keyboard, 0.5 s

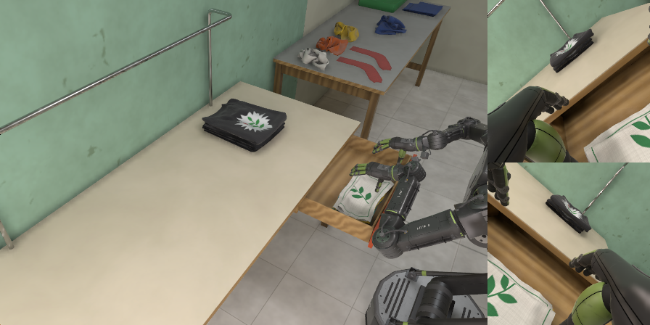R 666 1102 1400, -30 94 16, -83 -34 44, 96, tips 15 -12 123, 21 106 124, 4 106 125, -13 107 121, -28 101 104. L 539 1102 1249, -27 94 21, 74 34 -58, 96, tips 15 12 123, 21 -104 125, 4 -107 125, -13 -107 121, -28 -104 102. Base. Camera 1968, 2 63 77, 100 -3 0

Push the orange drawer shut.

L> a27 w17 B -32 0 -0.1
